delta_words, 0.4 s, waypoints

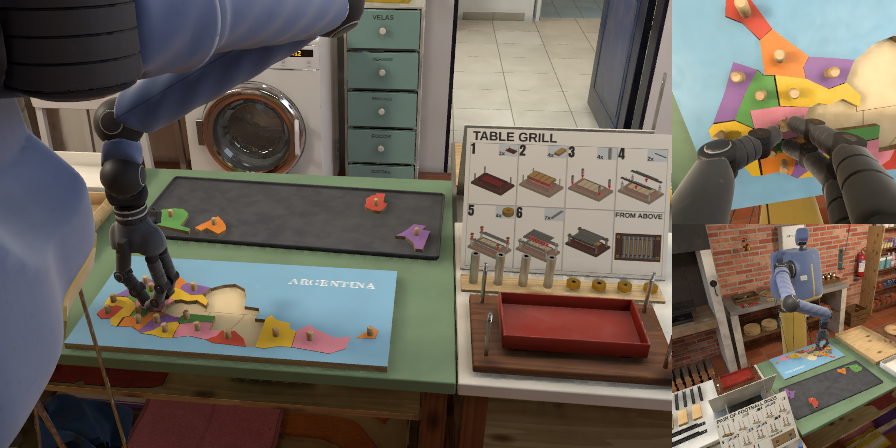R -380 832 1154, 4 100 -2, 94 -4 -34, 1, tips 0 -14 177, 15 13 179, -15 8 177. Base. Camera 1670, -1 50 86, 100 2 0

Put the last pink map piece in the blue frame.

R right 0 open 7t500496500i500504500m500504500 B500500500
